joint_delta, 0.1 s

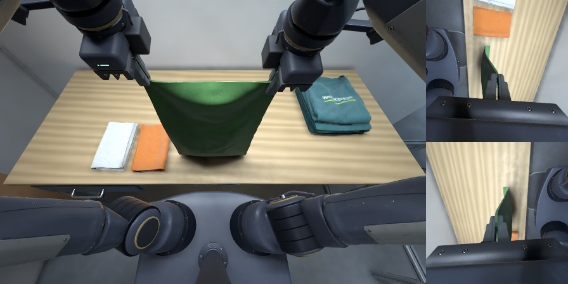R joints -107 -7 -51 89 -31 102 -41, 310 -126 1255, 28 0 -96, -96 -1 -28, 3. L joints -19 -5 26 84 -24 102 -52, 309 140 1279, 28 0 -96, 96 0 28, 3. Torso joints 499. Base. Head 0 60. Camera 38 0 1496, 50 0 -87, 0 -100 0

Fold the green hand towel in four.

R500500501500499500501497 L500500500500500499500497 B500500500
